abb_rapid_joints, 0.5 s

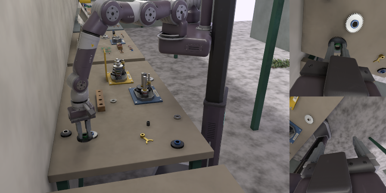R joints 54 20 9 127 1 23 -54, 240 -431 311, 0 0 -100, 0 -100 0, 94. L joints 56 88 -17 85 0 24 -99, 316 574 65, 0 0 -100, -68 -73 0, 24. Torso joints 927. Base. Camera -217 1331 648, 31 -85 -43, -94 -33 -1
T_ROB_R: MoveAbsJ [54.0,20.4,9.1,127.3,0.5,23.2,-54.5], vmax, fine, tool0;
T_ROB_R: g_MoveTo 94.0;
T_ROB_L: MoveAbsJ [56.3,88.0,-16.6,84.9,-0.4,23.7,-99.0], vmax, fine, tool0;
T_ROB_L: g_MoveTo 23.8;
Set_torso [926.9];
Set_base [0.0,0.0,0.0];

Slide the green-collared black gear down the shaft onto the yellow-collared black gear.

T_ROB_R: MoveAbsJ [54.0,20.5,9.1,127.3,0.6,23.2,-54.6], vmax, fine, tool0;
T_ROB_L: MoveAbsJ [47.5,72.3,-8.7,112.5,0.3,4.5,-90.8], vmax, fine, tool0;
T_ROB_L: g_MoveTo 0.0;
Set_base [-0.1,0.1,0.0];
